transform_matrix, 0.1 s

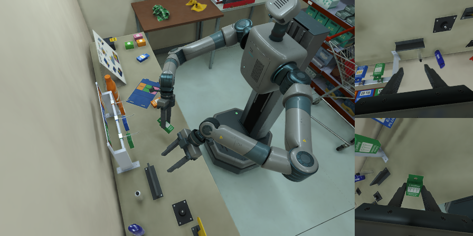R 680 68 109, 20 39 -90, -66 -62 -42, 49. L 755 341 227, 71 0 -71, -1 100 0, 72. Base. Camera 839 711 1093, -19 -55 -81, -94 34 0
right matrix: 0.723 -0.662 0.197 0.680 -0.677 -0.623 0.391 0.068 -0.136 -0.416 -0.899 0.109; gripper: 0.049
left matrix: -0.707 -0.006 0.707 0.755 -0.004 1.000 0.005 0.341 -0.707 0.001 -0.707 0.227; gripper: 0.072
base: 0.000 0.000 0.000

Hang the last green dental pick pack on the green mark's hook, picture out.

right matrix: 0.802 -0.436 0.408 0.703 -0.570 -0.763 0.304 0.081 0.179 -0.476 -0.861 0.127; gripper: 0.046
left matrix: -0.707 -0.006 0.707 0.755 -0.003 1.000 0.005 0.341 -0.707 0.001 -0.707 0.227
